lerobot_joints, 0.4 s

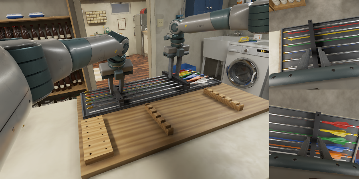R joints 97 42 -106 53 -81 79 22, 776 -484 72, 10 -2 -99, -21 -98 0, 34. L joints 88 -4 -90 57 -113 71 53, 810 -134 74, 46 -10 -88, -21 -98 0, 34. Torso joints 712. Base. Camera 202 128 373, 78 -47 -42, -54 -84 -7
{"right_j1.pos": 97.4, "right_j2.pos": 42.0, "right_j3.pos": -106.3, "right_j4.pos": 53.4, "right_j5.pos": -81.0, "right_j6.pos": 78.5, "right_j7.pos": 22.5, "right_grip.pos": 26, "left_j1.pos": 88.2, "left_j2.pos": -4.4, "left_j3.pos": -90.3, "left_j4.pos": 56.8, "left_j5.pos": -113.4, "left_j6.pos": 70.7, "left_j7.pos": 53.0, "left_grip.pos": 26, "t1.pos": 712.1, "forward.pos": 0.0, "left.pos": 0.0, "turn_left.pos": 0.0}

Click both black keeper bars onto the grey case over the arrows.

{"right_j1.pos": 102.7, "right_j2.pos": 46.6, "right_j3.pos": -106.4, "right_j4.pos": 63.6, "right_j5.pos": -81.9, "right_j6.pos": 82.1, "right_j7.pos": 27.9, "right_grip.pos": 26, "left_j1.pos": 91.9, "left_j2.pos": -0.9, "left_j3.pos": -89.1, "left_j4.pos": 66.5, "left_j5.pos": -112.2, "left_j6.pos": 75.6, "left_j7.pos": 58.0, "left_grip.pos": 26, "t1.pos": 712.2, "forward.pos": -0.1, "left.pos": 0.0, "turn_left.pos": 0.0}
